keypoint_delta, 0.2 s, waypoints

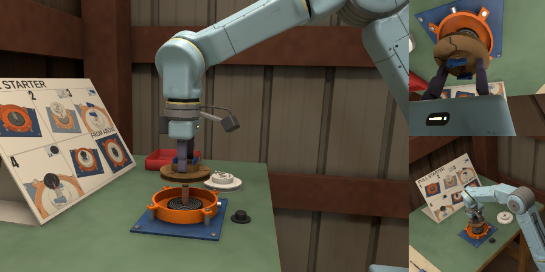R -36 161 574, 0 100 0, -16 0 -99, 55. Base. Camera 275, 0 18 98, 100 -3 0

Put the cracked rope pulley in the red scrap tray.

R500500500498499490502500510 B500487500
